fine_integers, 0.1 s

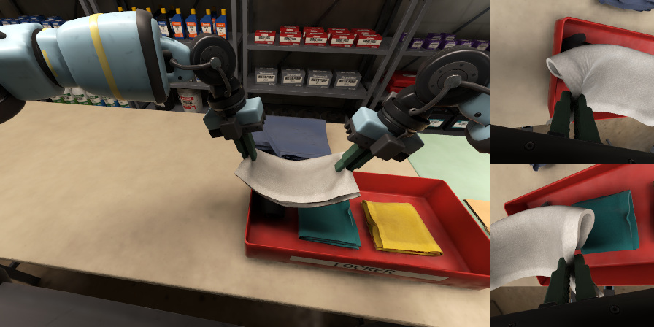R 493 -158 1037, 2 32 -95, -4 -95 -32, 9. L 502 50 1037, -2 -32 -95, -6 -95 32, 7. Base. Head 8 46. Camera 182 12 1338, 69 10 -72, 15 -99 0
49290,-15805,103685,-28144,666,-115,861,50195,4996,103726,28177,-860,-128,742,0,0,0,1481,7997

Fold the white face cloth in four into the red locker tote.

49301,-15828,103680,-28146,681,-115,453,50206,4979,103729,28176,-868,-128,689,-481,-2953,-13,1477,8015
